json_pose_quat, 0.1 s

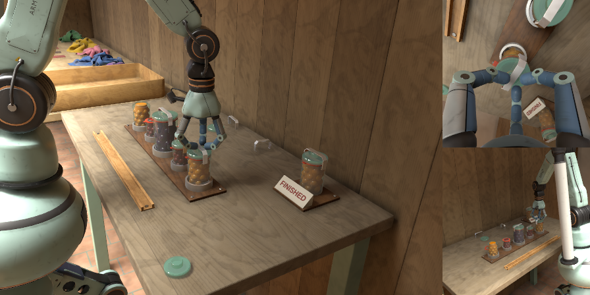R 331 -102 112, 0 0 -100, 100 0 0, 18, tips 0 -19 131, 13 8 132, -13 8 132. Base. Camera -39 -840 491, 45 79 -42, 87 -49 2
{"arm": {"position": [0.331, -0.102, 0.112], "rotation": [0.001, 0.706, 0.708, 0.002], "gripper": 0.018, "thumb": [0.000, -0.019, 0.131], "index": [0.013, 0.008, 0.132], "middle": [-0.013, 0.008, 0.132]}, "base": [0.000, 0.000, 0.000]}

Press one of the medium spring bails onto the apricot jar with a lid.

{"arm": {"position": [0.331, -0.101, 0.113], "rotation": [0.002, 0.706, 0.708, 0.002], "gripper": 0.036, "thumb": [0.000, -0.026, 0.133], "index": [0.023, 0.013, 0.132], "middle": [-0.022, 0.013, 0.132]}}
